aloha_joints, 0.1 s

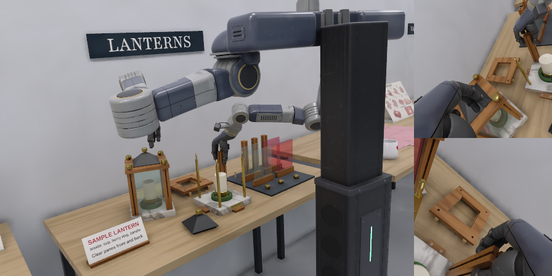R joints 17 47 -78 84 18 -72 52, 523 11 158, -1 -1 -100, 98 20 -2, 19, tips 14 32 126, 22 67 125, 4 66 125, -10 40 66, -21 39 59. L joints 94 81 -84 109 96 -63 -19, 411 341 325, 0 -1 -100, -85 52 0, 62, tips 15 -8 125, 24 -85 125, 6 -85 126, -10 -40 66, -21 -39 60. Torso joints 694. Base. Camera -669 716 591, 86 -46 -23, -49 -87 -8
[1.648, 1.418, -1.466, 1.908, 1.670, -1.103, -0.337, 0.65, 0.015, -0.008, 0.125, 0.024, -0.085, 0.125, 0.006, -0.085, 0.126, -0.010, -0.040, 0.066, -0.021, -0.039, 0.060, 0.297, 0.821, -1.357, 1.475, 0.311, -1.253, 0.907, 0.20, 0.014, 0.032, 0.126, 0.022, 0.067, 0.125, 0.004, 0.066, 0.125, -0.010, 0.040, 0.066, -0.021, 0.039, 0.059, 0.694, 0.000, 0.000, 0.000]

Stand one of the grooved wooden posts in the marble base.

[1.647, 1.418, -1.466, 1.907, 1.670, -1.103, -0.337, 0.65, 0.015, -0.007, 0.125, 0.024, -0.085, 0.125, 0.006, -0.085, 0.126, -0.010, -0.040, 0.066, -0.021, -0.039, 0.059, 0.296, 0.820, -1.358, 1.473, 0.309, -1.252, 0.908, 0.06, 0.014, 0.033, 0.125, 0.022, 0.067, 0.125, 0.004, 0.066, 0.124, -0.010, 0.041, 0.066, -0.021, 0.039, 0.059, 0.694, 0.000, 0.000, 0.000]
